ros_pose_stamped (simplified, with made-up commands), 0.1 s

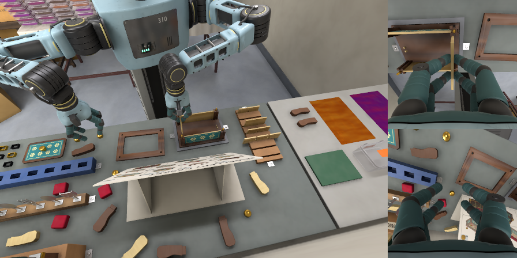R 313 -341 181, 0 0 -100, 0 100 0, 33, tips 19 -25 131, 19 25 131, -19 25 131, -19 -25 131. L 365 -32 135, 0 3 -100, -34 -94 -2, 0, tips 18 7 130, 19 -7 131, -19 -7 131, -19 7 131. Base. Camera 786 -194 691, -50 27 -82, 47 88 -1
right_pose: {position: {x: 0.3133, y: -0.3406, z: 0.1807}, orientation: {x: -0.002, y: 1.000, z: 0.001, w: 0.001}}
right_gripper: {position: 0.0333}
right_thumb: {thumb_x: 0.0186, thumb_y: -0.0246, thumb_z: 0.1309}
right_index: {index_x: 0.0186, index_y: 0.0250, index_z: 0.1310}
right_middle: {middle_x: -0.0186, middle_y: 0.0245, middle_z: 0.1313}
right_ring: {ring_x: -0.0186, ring_y: -0.0246, ring_z: 0.1309}
left_pose: {position: {x: 0.3646, y: -0.0317, z: 0.1349}, orientation: {x: -0.985, y: 0.171, z: 0.002, w: 0.013}}
left_gripper: {position: 0.0000}
left_thumb: {thumb_x: 0.0183, thumb_y: 0.0070, thumb_z: 0.1303}
left_index: {index_x: 0.0186, index_y: -0.0070, index_z: 0.1309}
left_middle: {middle_x: -0.0186, middle_y: -0.0067, middle_z: 0.1311}
left_ring: {ring_x: -0.0186, ring_y: 0.0074, ring_z: 0.1307}
base: {forward: 0.0000, left: 0.0000, turn_left: 0.000}

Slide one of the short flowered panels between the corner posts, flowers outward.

right_pose: {position: {x: 0.3135, y: -0.3400, z: 0.1809}, orientation: {x: -0.002, y: 1.000, z: 0.001, w: 0.001}}
right_gripper: {position: 0.0331}
right_thumb: {thumb_x: 0.0186, thumb_y: -0.0249, thumb_z: 0.1312}
right_index: {index_x: 0.0186, index_y: 0.0255, index_z: 0.1306}
right_middle: {middle_x: -0.0186, middle_y: 0.0238, middle_z: 0.1306}
right_ring: {ring_x: -0.0186, ring_y: -0.0242, ring_z: 0.1309}
left_pose: {position: {x: 0.3632, y: -0.0357, z: 0.1233}, orientation: {x: -0.987, y: 0.160, z: 0.001, w: 0.012}}
left_thumb: {thumb_x: 0.0183, thumb_y: -0.0190, thumb_z: 0.1133}
left_index: {index_x: 0.0186, index_y: 0.0311, index_z: 0.0987}
left_middle: {middle_x: -0.0186, middle_y: 0.0323, middle_z: 0.0980}
left_ring: {ring_x: -0.0186, ring_y: -0.0306, ring_z: 0.0995}
base: {forward: 0.0000, left: 0.0000, turn_left: 0.001}
